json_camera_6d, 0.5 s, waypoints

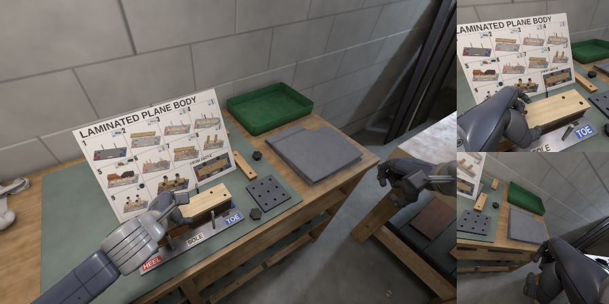R 378 98 519, 0 69 72, 0 -72 69, 12, tips 17 28 107, 18 66 108, 6 43 74, -9 40 66, -21 39 59. L -116 164 589, 45 43 79, 51 60 -62, 28, tips 13 -23 123, 13 -87 124, 6 -45 62, -10 -43 56, -22 -41 51. Base. Head 0 46. Camera 645, 0 -69 -72
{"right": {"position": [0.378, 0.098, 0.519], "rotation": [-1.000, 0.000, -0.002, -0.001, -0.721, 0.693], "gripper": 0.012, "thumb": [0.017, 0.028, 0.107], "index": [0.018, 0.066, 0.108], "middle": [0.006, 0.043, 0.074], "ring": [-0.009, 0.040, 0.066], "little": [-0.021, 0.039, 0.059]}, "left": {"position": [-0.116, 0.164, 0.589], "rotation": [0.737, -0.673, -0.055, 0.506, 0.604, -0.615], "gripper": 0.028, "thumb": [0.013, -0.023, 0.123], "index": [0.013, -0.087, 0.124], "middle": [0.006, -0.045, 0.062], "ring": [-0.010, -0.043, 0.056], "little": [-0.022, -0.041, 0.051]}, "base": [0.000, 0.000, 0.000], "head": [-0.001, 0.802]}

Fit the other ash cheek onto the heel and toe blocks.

{"right": {"position": [0.378, 0.098, 0.519], "rotation": [-1.000, 0.000, -0.002, -0.001, -0.721, 0.693], "gripper": 0.012, "thumb": [0.017, 0.028, 0.107], "index": [0.018, 0.065, 0.108], "middle": [0.006, 0.044, 0.073], "ring": [-0.010, 0.040, 0.066], "little": [-0.021, 0.039, 0.059]}, "left": {"position": [-0.116, 0.169, 0.593], "rotation": [0.733, -0.679, -0.049, 0.515, 0.600, -0.612], "gripper": 0.013, "thumb": [0.016, -0.057, 0.110], "index": [0.021, -0.032, 0.108], "middle": [0.006, -0.045, 0.062], "ring": [-0.010, -0.044, 0.056], "little": [-0.021, -0.041, 0.051]}, "base": [0.000, 0.000, 0.000], "head": [-0.002, 0.802]}
